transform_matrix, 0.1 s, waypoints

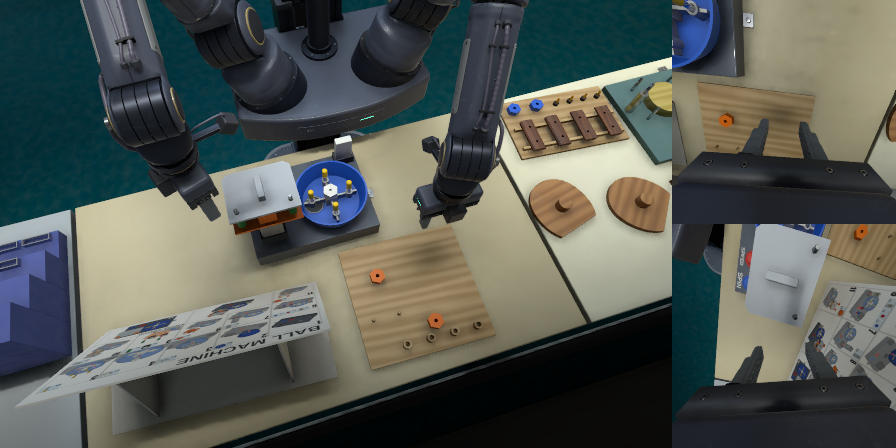R 396 -312 277, 0 1 -100, 93 36 0, 60. L 484 106 132, 0 1 -100, -2 100 1, 43. Base. Camera 781 -186 913, -40 11 -91, 27 96 0
right matrix: -0.357 0.934 -0.003 0.396 0.934 0.357 0.010 -0.312 0.010 0.001 -1.000 0.277; gripper: 0.060
left matrix: -1.000 -0.018 -0.003 0.484 -0.018 1.000 0.005 0.106 0.003 0.005 -1.000 0.132; gripper: 0.043
base: 0.000 0.000 0.000

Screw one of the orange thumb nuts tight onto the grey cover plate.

right matrix: -0.660 0.752 -0.005 0.425 0.751 0.660 0.006 -0.406 0.007 0.000 -1.000 0.265
left matrix: -1.000 -0.009 -0.003 0.517 -0.009 1.000 -0.001 0.021 0.003 -0.001 -1.000 0.095
base: 0.000 0.001 0.000
